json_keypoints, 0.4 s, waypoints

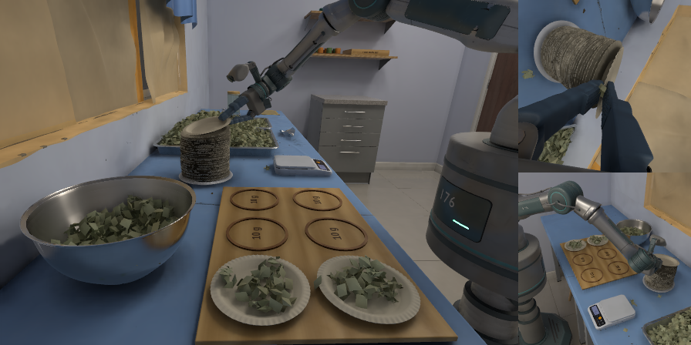R 678 -418 190, 73 43 -53, 45 27 85, 3. Base. Camera 617 531 342, -6 -94 -33, -100 5 3
{"arm": {"points": [590.2, -469.4, 253.6, 672.6, -421.0, 180.2, 683.3, -414.6, 200.1]}, "base": [0.0, 0.0, 0.000]}

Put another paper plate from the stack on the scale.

{"arm": {"points": [573.9, -479.4, 266.4, 669.1, -423.4, 218.6, 674.6, -420.2, 237.5]}, "base": [0.1, -0.2, 0.000]}
